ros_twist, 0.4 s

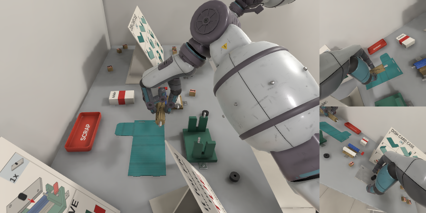R 722 -242 152, 0 0 -100, 93 36 0, 32, tips 22 22 153, 22 92 154, 9 56 78. L 800 194 143, -2 0 -100, -91 -40 2, 7, tips 21 -39 153, 24 -78 155, 9 -56 78. Camera 652 580 482, 28 -73 -63, -93 -36 -1

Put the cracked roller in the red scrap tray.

right_twist: {linear: {x: 0.000, y: 0.000, z: 0.000}, angular: {x: 0.00, y: 0.00, z: 0.00}}
right_gripper: {position: 0.017}
right_thumb: {thumb_x: 0.000, thumb_y: 0.000, thumb_z: 0.000}
right_index: {index_x: 0.000, index_y: 0.000, index_z: 0.000}
right_middle: {middle_x: 0.000, middle_y: 0.000, middle_z: 0.000}
left_twist: {linear: {x: 0.221, y: 0.048, z: -0.020}, angular: {x: 0.00, y: 0.01, z: -0.03}}
left_gripper: {position: 0.000}
left_thumb: {thumb_x: 0.000, thumb_y: 0.000, thumb_z: 0.000}
left_index: {index_x: 0.000, index_y: 0.000, index_z: 0.000}
left_middle: {middle_x: 0.000, middle_y: 0.000, middle_z: 0.000}
